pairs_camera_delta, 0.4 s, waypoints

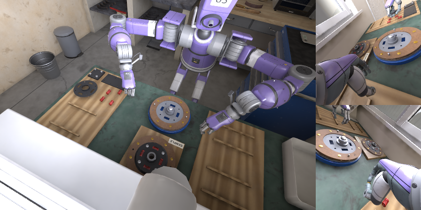R -145 -66 853, -8 57 81, 20 81 -55, 0, tips 18 35 106, 19 55 108, 7 44 66, -10 42 59. L 246 117 755, -7 59 80, 93 -25 27, 43, tips 14 -18 124, 23 -75 126, 6 -76 126, -10 -40 66. Base. Camera 730, 7 -59 -80

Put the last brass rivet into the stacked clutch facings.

R: position x=+82 y=+52 z=-31 rotation rx=+0.2 ry=-1.1 rz=-1.5 grip=+1 thumb thumb_x=+1 thumb_y=+3 thumb_z=-2 index index_x=+1 index_y=-2 index_z=-1 middle middle_x=+0 middle_y=+0 middle_z=-1 ring ring_x=+0 ring_y=+0 ring_z=-1 | L: position x=+0 y=+0 z=-1 rotation rx=+0.0 ry=-0.1 rz=+0.0 grip=+1 thumb thumb_x=+0 thumb_y=+0 thumb_z=+0 index index_x=+0 index_y=-1 index_z=+0 ring ring_x=+0 ring_y=+0 ring_z=+0 | base forward=+0 left=+0 turn_left=+0.0
